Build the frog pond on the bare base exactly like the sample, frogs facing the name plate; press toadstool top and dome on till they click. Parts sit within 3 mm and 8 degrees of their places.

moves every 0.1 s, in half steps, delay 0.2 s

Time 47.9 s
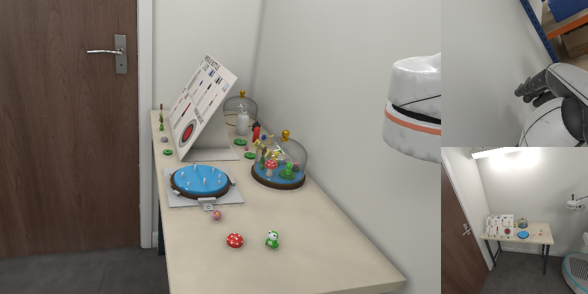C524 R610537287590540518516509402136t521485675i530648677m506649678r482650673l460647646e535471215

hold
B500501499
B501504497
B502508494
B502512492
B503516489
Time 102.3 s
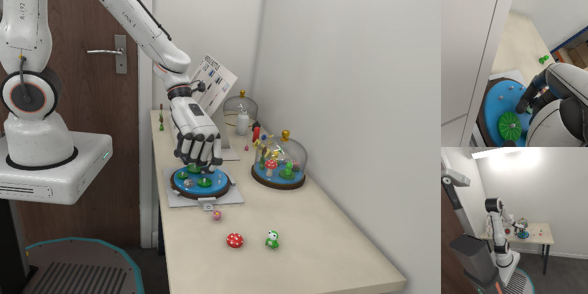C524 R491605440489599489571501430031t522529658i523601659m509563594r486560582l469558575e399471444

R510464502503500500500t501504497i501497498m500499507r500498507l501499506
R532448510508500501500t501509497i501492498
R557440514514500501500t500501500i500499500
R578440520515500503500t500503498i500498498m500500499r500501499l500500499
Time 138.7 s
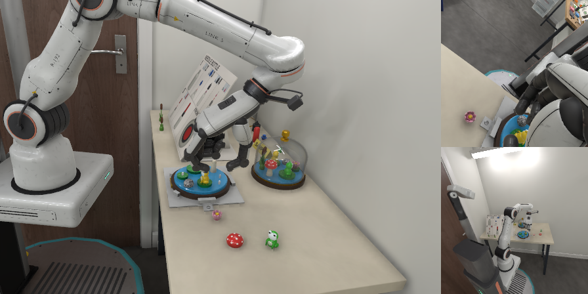C524 R506590413502600506402503478021t524537654i524597657m509562605r486557594l470556584e437501435

R498516467481468493500
R498526476482468492500
R499532483484468490500
R497534487484468487500
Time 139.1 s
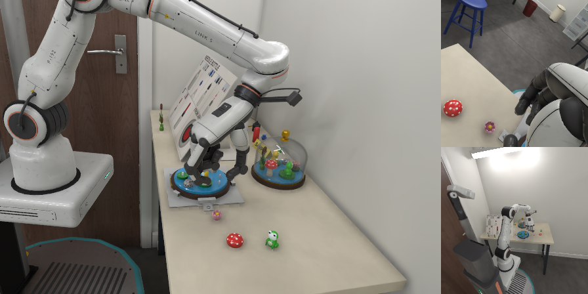C524 R507593404507600494411503455021t524537654i524597657m509562605r486557594l470556584e431498437

R495536491484468487500
R496536495487470488500
R496534498488472489500
R496524498492478491500
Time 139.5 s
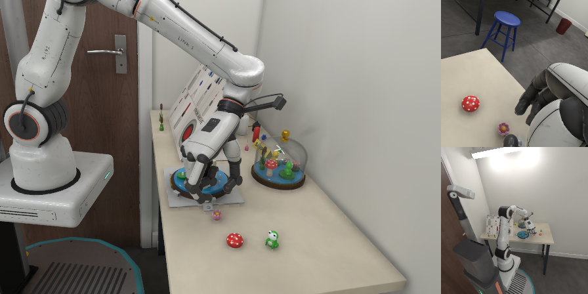C524 R507602400518597485427503432021t524537654i524597657m509562605r486557594l470556584e424495440

R497516500496486493500
R497508500497492497500
hold
hold
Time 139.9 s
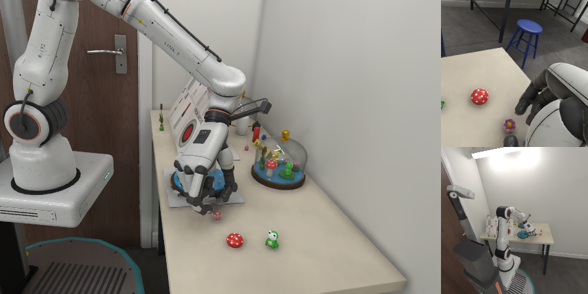C524 R508607400527595483438504422021t524537654i524597657m509562605r486557594l470555584e419493441

hold
R499502493
R500506484500502497500
R501516486
R499526493
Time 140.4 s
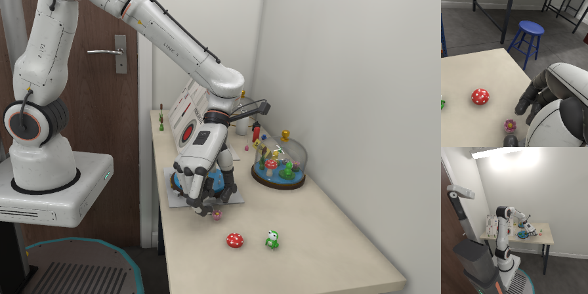C524 R508608399527595483438503421021t524537654i524597657m509562605r486557594l470555584e419493441

R499524498
R497518500t500506500i500497500
R497508500t500509500i500495500
Rt500507500
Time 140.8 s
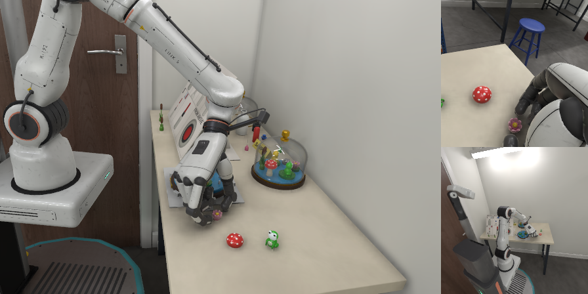C524 R508612398528595483438504422021t524537654i524596657m509562605r486557594l470556584e422494440

R500500500t501502500i501495500
Ri501495500
Rt500499500i500495500
Rt500501500i501495500
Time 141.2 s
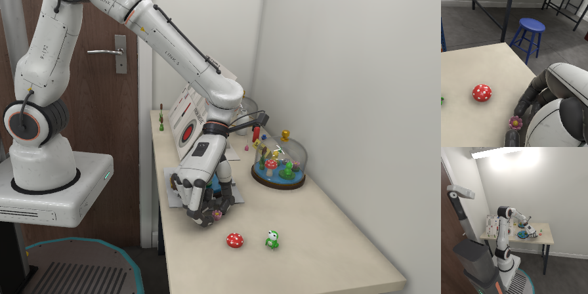C524 R508613398528595483438504422011t524544654i524592657m509562605r486557594l470556584e422494440

Rt500503500i501495500
Rt500504500i501495500
Rt500499500i500499499
Rt500501499i500498498m500500499r500500499l500500499
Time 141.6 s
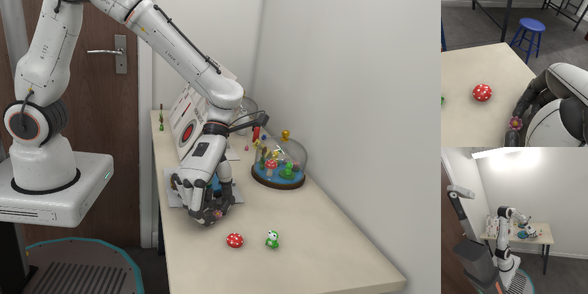C524 R508613398528595483438504422008t525545655i526586657m509562605r486557594l470556584e422494440

R497496500t500504498i500495497m500500495r500500496l500500496
R497480500t501506498l501501496
R496460501500496500500m500500495r500500496l501501496
R492434506500490500500t501506498i501495498m500500496r500500496l501501496
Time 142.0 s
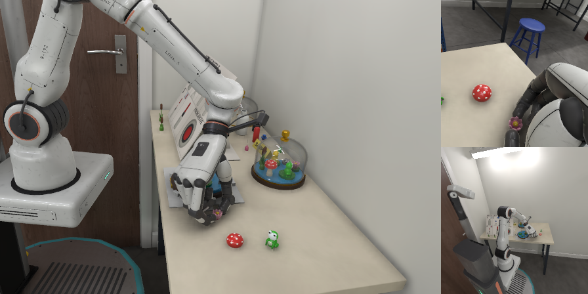C524 R508613398527595483438504422007t524545654i526585656m509562604r486557592l470556583e422494440

R487416516500486500500m500500496r500500496
R473412533500484500500t500506498m500500496r500501496l500501497
R460424552501484502500m500500496r500501496l500501497
R449446570501484502500i501494498m500500496r499501496l500501497
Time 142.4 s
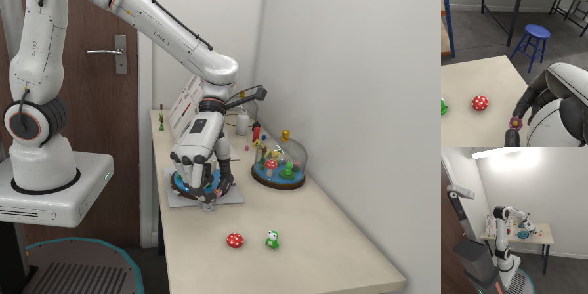C524 R506598400529595485444504417006t525546654i525585656m509562597r486557586l470557578e412491441

R443470581500482500500m500500496r499501496l500501497
R440498583500482500500m500501496l500501497
R440520583501482502500r500502498l500501498
R451542568503482503500
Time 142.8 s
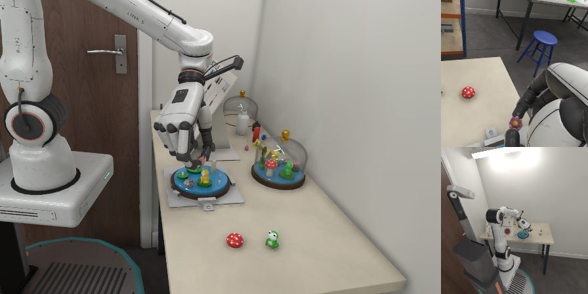C524 R495588416531594489456504410006t524546654i525585656m509562592r486559582l469558574e393488442

R463554550503486503500
R478556529503490503500m500501499r499502499
R489544512501492502500
R495524504
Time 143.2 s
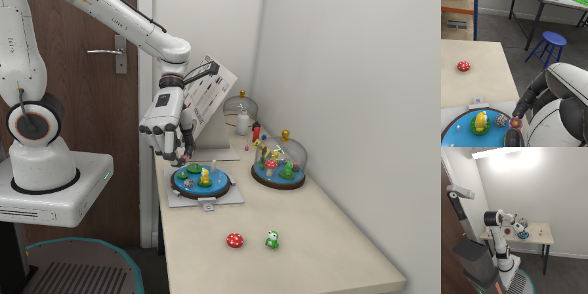C524 R485597429531595492466503406006t524546654i525585656m509563590r486560580l469559572e384488439

R497508500
hold
hold
hold
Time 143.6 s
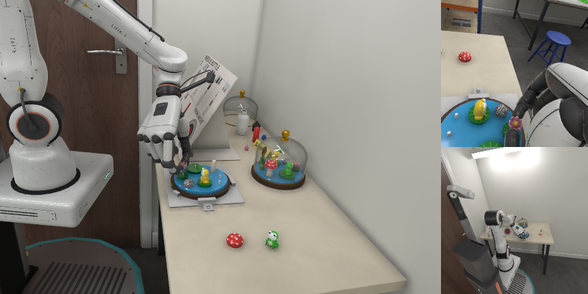C524 R484601430531595493469503405007t524546654i525585656m509564589r485561580l469559572e386488440

hold
R502500499
hold
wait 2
R500502500
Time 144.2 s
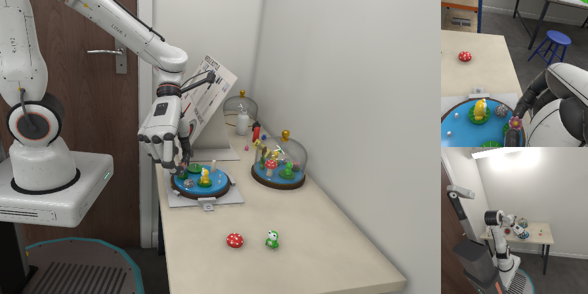C524 R485601430531595493469504405007t524546654i525585656m509564589r485561580l469559572e386488440

R500506500
R502510499
R502510499
R500508500
R500508500
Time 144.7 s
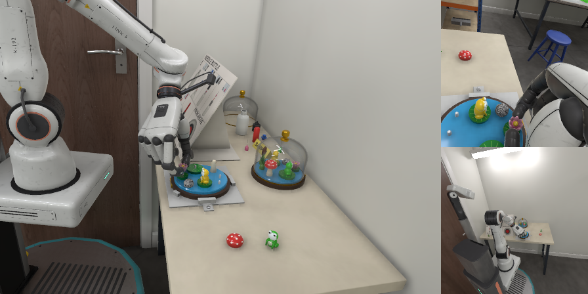C524 R485603430531595493469504405007t524546654i525585656m509564589r485561580l469559572e387488440

R499508498
R499508498
R500508500
R500504500
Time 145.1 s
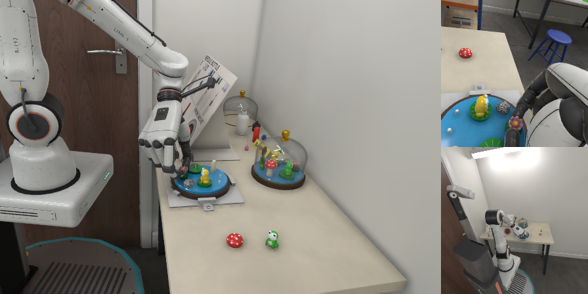C524 R485605430531595493469504405007t524546654i525585656m509564589r485561580l469559572e388488441

hold
hold
Rt500504499i500496499
R500500500t500501500i500499500
Rt500499500i500501500
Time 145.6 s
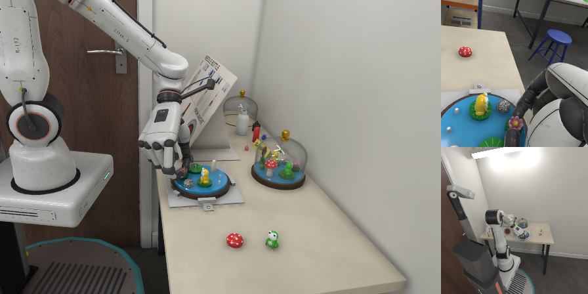C524 R485606430531595493469504405007t524546654i526584656m509564589r485561580l469559572e389488441

Rt500499500i500501500
R499500498t500498500i500502500
Rt500497500i500503500
Rt500494500i499507500m500499503r500499502l500499502
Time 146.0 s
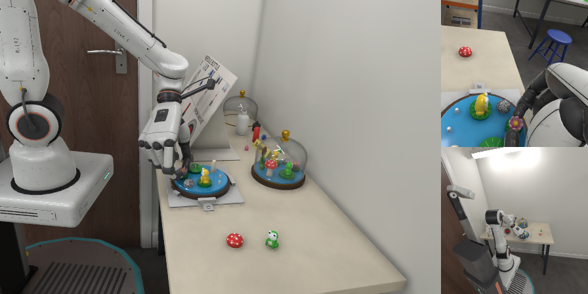C524 R485605430531595493469504405009t524544654i525586656m509564589r485561580l469559572e389488441

Rt500496500i499508500m500499508r501497505l501498505
Rt500499500i499508500m500499508r500497509l502496506
Ri499502500m500500509r500500506l501498507
R502492499m500500508r500499504
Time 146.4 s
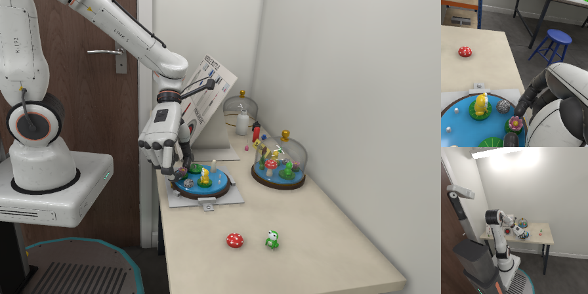C524 R485606430531595493469504405016t524540654i525592656m509563592r486560582l469558574e389488441

R503476497i500498501m500499507r500500503l500500505
R508458491500496500500t500498500i500501500r500500503l501500503
R519444473498486501500i500501500m500500502r500500503
R536438453497476500500r500500503l501500502
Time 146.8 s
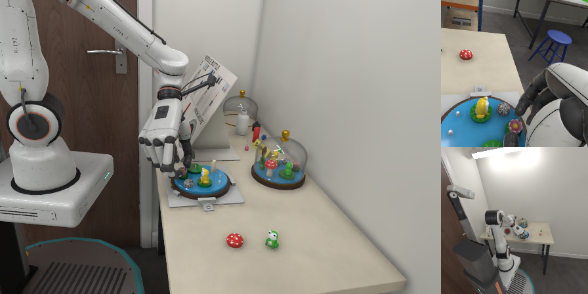C524 R485603430531595493469504405016t524540654i524594656m509562603r486558589l469556582e387488440

R552446437496472498500m500500501r500499502
R561460427494472500500r500499502
R566474420493470498500
R568484416492470497500
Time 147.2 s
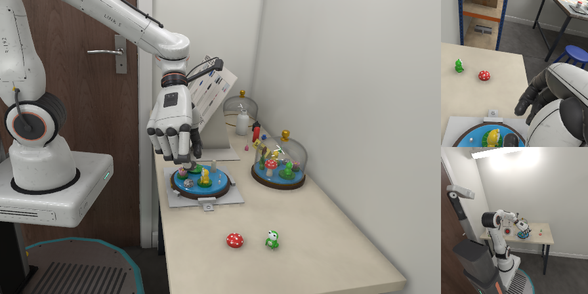C524 R495590420532595498487503401019t524538654i524595656m509562605r486558593l470555585e380489439

R567490419493470495500
R567498419493470495500
R567504419493472495500
R569510417492472494500
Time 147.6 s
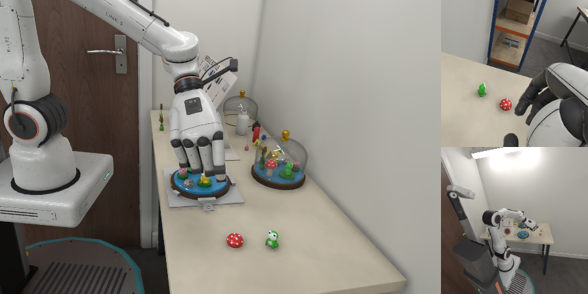C524 R508587404532595503508500400019t524538654i524595656m509562605r486557594l470555585e385488442

R569518417494470492500
R561530424495470494500
R552544435495474494500
R541552449495478494500
